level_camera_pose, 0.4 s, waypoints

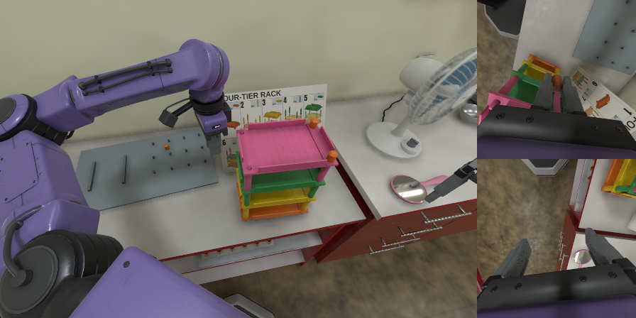R 366 318 132, 0 100 0, -49 0 87, 94. L -63 394 360, 0 100 0, -39 -1 92, 19. Base. Head 27 51. Camera 690, 0 78 63, 100 0 0
R591580283500600500451500587094 L484598340500600500461499592019 B500500500 E500500

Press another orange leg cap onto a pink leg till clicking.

L496588331500600501495499600000
